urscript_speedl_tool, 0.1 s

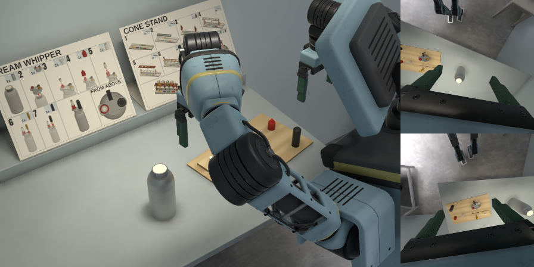R 286 819 1175, 0 100 0, -74 0 -68, 110. L -7 784 966, 0 100 0, -74 0 -68, 110. Base. Camera 1227, -1 64 77, 100 2 0

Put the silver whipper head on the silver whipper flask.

speedl(in_tool([0.000, 0.000, 0.000, 0.00, 0.00, 0.00]), a=5) # right
rq_move(0) # right
speedl(in_tool([0.000, 0.000, 0.000, 0.00, 0.00, 0.00]), a=5) # left
rq_move(0) # left
set_base([0.104, 0.118, 0.59])
